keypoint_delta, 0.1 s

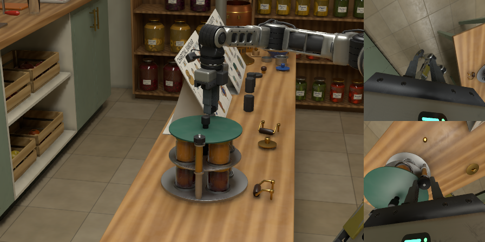R 86 587 1634, 0 100 0, 55 0 83, 29. L 402 502 1013, 0 100 0, -70 0 72, 30. Base. Camera 774, 0 36 93, 100 -1 0

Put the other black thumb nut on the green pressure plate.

R500501501493500521505500479 L500500500 B500500500
